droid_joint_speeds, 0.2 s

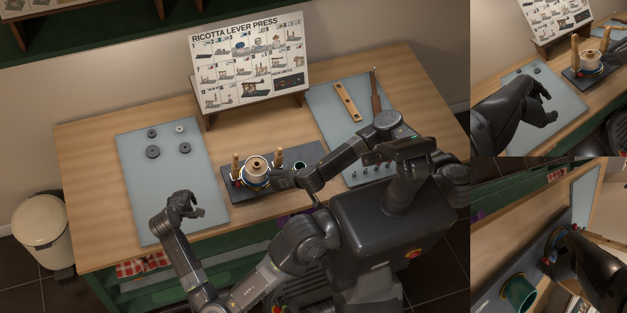R joints 66 5 -107 101 19 -70 8, 386 100 56, 68 -29 -67, 6 94 -34, 3, tips 16 33 124, 16 58 125, 7 45 63, -10 43 56, -22 42 51. L joints -23 49 36 106 89 -73 -18, 326 436 151, -2 -37 -93, -97 25 -8, 16, tips 15 -25 124, 15 -68 126, 6 -43 74, -10 -40 66, -22 -39 59. Torso joints 367. Base. Camera -403 583 1708, 48 -19 -86, -35 -94 1

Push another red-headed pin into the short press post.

[0.02, 0.02, 0.02, -0.05, 0.03, 0.06, -0.04, 1.00, 0.000, 0.000, 0.000, 0.000, 0.000, 0.000, 0.000, 0.000, 0.000, 0.000, 0.000, 0.000, 0.000, 0.000, 0.000, 0.00, 0.00, 0.00, 0.00, 0.00, 0.00, 0.00, 0.84, 0.000, 0.000, 0.000, 0.000, 0.000, 0.000, 0.000, 0.000, 0.000, 0.000, 0.000, 0.000, 0.000, 0.000, 0.000, 0.000, 0.000, 0.000, 0.00]
